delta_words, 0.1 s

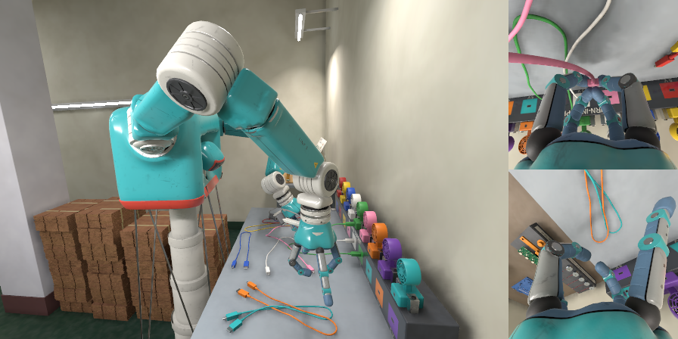R 114 334 499, -1 100 0, 100 1 4, 13, tips 0 -13 111, 90 0 114, 0 13 111, -92 0 112. L 179 412 908, 56 82 -8, -36 33 87, 8, tips 0 16 121, 15 0 120, 0 -5 116, -4 0 116. Base. Camera 465, -1 19 98, 100 5 0

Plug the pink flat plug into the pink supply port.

R right 0t500501500i504500497m500500500r497500497 L right 22 up 9 away 6 tipnear 1 ccw 1 tipright 3 close 8t500467473i460500460m500530469r529500470 B500500500
